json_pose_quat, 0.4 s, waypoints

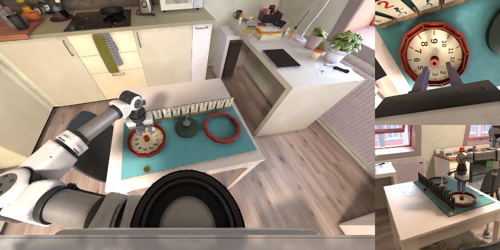R 623 213 830, -1 -1 -100, 21 -98 1, 42. Base. Head 0 54. Camera 243 0 1425, 59 0 -81, 0 -100 0
{"arm": {"position": [0.623, 0.213, 0.830], "rotation": [0.005, 0.995, 0.104, -0.003], "gripper": 0.042}, "base": [0.000, 0.000, 0.000], "head": [0.000, 0.946]}

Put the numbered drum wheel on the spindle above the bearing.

{"arm": {"position": [0.620, 0.221, 0.813], "rotation": [0.003, 0.995, 0.104, -0.001]}}
